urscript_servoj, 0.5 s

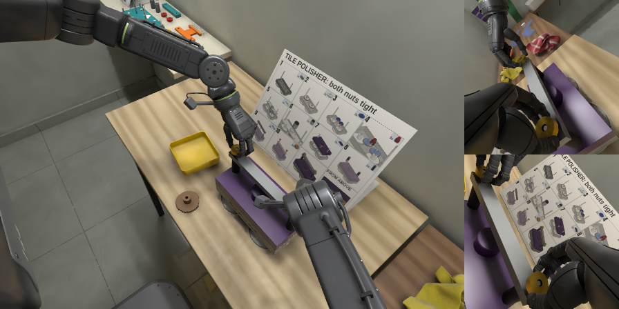R joints 49 40 -82 98 32 -47 42, 500 -98 172, -2 -1 -100, 86 50 -2, 23, tips 11 22 104, 20 58 105, 5 59 105, -8 34 48, -18 34 44. L joints 60 38 -90 79 102 -44 -59, 499 116 171, 0 3 -100, -8 100 3, 22, tips 15 -23 104, 20 -58 105, 5 -57 104, -8 -34 48, -18 -34 44. Torso joints 941. Base. Camera 213 -239 724, 38 49 -79, 80 -60 0
servoj([0.8482, 0.6979, -1.4272, 1.7141, 0.5563, -0.8126, 0.7315]) # right
rq_move(181) # right
set_thumb([0.011, 0.022, 0.104]) # right
set_index([0.020, 0.058, 0.105]) # right
set_middle([0.005, 0.059, 0.105]) # right
set_ring([-0.008, 0.034, 0.048]) # right
set_little([-0.018, 0.034, 0.044]) # right
servoj([1.0424, 0.6703, -1.5662, 1.3840, 1.7721, -0.7647, -1.0380]) # left
rq_move(185) # left
set_thumb([0.015, -0.023, 0.104]) # left
set_index([0.020, -0.058, 0.105]) # left
set_middle([0.005, -0.057, 0.104]) # left
set_ring([-0.008, -0.034, 0.048]) # left
set_little([-0.018, -0.034, 0.044]) # left
set_torso([0.941])
set_base([0.000, 0.000, 0.0000])

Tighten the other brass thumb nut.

servoj([0.6812, 0.5456, -1.2546, 1.7443, 0.1792, -1.3141, 1.3407]) # right
rq_move(233) # right
set_thumb([0.016, 0.046, 0.095]) # right
set_index([0.018, 0.044, 0.101]) # right
set_middle([0.005, 0.044, 0.100]) # right
set_ring([-0.008, 0.036, 0.047]) # right
set_little([-0.018, 0.035, 0.044]) # right
servoj([1.0848, 0.4516, -1.5413, 1.0150, 1.9695, -1.2528, -1.7979]) # left
rq_move(235) # left
set_thumb([0.015, -0.055, 0.089]) # left
set_index([0.017, -0.041, 0.099]) # left
set_middle([0.005, -0.041, 0.097]) # left
set_ring([-0.009, -0.036, 0.047]) # left
set_little([-0.018, -0.035, 0.043]) # left
set_base([0.000, 0.000, 0.0001])
